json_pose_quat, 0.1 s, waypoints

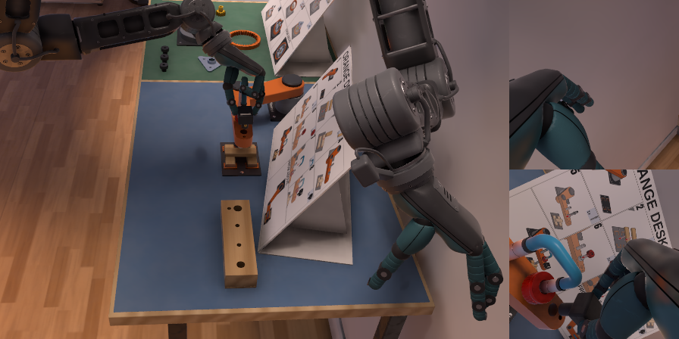R -36 90 938, 49 1 -87, 1 100 1, 16, tips 15 25 124, 15 66 125, 7 45 63, -11 43 55. L 586 240 1116, 26 -9 -96, -37 -93 -1, 96, tips 15 12 123, 21 -106 124, 4 -106 125, -13 -107 122. Camera 957 -28 1628, -75 11 -65, 9 99 7
{"right": {"position": [-0.036, 0.090, 0.938], "rotation": [0.254, 0.007, 0.967, 0.005], "gripper": 0.016, "thumb": [0.015, 0.025, 0.124], "index": [0.015, 0.066, 0.125], "middle": [0.007, 0.045, 0.063], "ring": [-0.011, 0.043, 0.055]}, "left": {"position": [0.586, 0.240, 1.116], "rotation": [0.021, 0.972, -0.187, 0.138], "gripper": 0.096, "thumb": [0.015, 0.012, 0.123], "index": [0.021, -0.106, 0.124], "middle": [0.004, -0.106, 0.125], "ring": [-0.013, -0.107, 0.122]}}

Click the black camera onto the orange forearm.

{"right": {"position": [-0.036, 0.089, 0.938], "rotation": [0.253, 0.007, 0.967, 0.005], "gripper": 0.001, "thumb": [0.017, 0.046, 0.118], "index": [0.018, 0.046, 0.118], "ring": [-0.010, 0.043, 0.056]}, "left": {"position": [0.585, 0.240, 1.115]}}
